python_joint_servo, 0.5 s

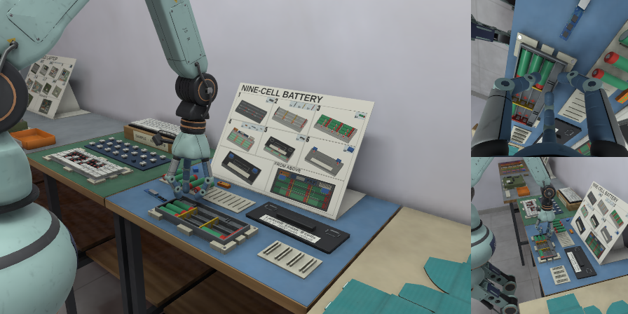R joints 2 31 120 1 29 2, 362 -14 50, -14 1 -99, 99 -8 -14, 34, tips 0 -24 147, 21 12 146, -24 13 148. Torso joints 274. Base. Camera -168 -658 442, 69 63 -34, 68 -73 2
arm.servo_j([0.038, 0.538, 2.099, 0.014, 0.505, 0.029])
arm.gripper.move(0.034)
arm.move_thumb(0.000, -0.024, 0.147)
arm.move_index(0.021, 0.012, 0.146)
arm.move_middle(-0.024, 0.013, 0.148)
torso.move(0.274)
base.move(0.000, 0.000, 0.000)

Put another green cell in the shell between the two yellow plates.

arm.servo_j([0.026, 0.569, 1.967, 0.167, 0.531, 0.746])
arm.gripper.move(0.031)
arm.move_index(0.021, 0.011, 0.147)
arm.move_middle(-0.021, 0.012, 0.147)
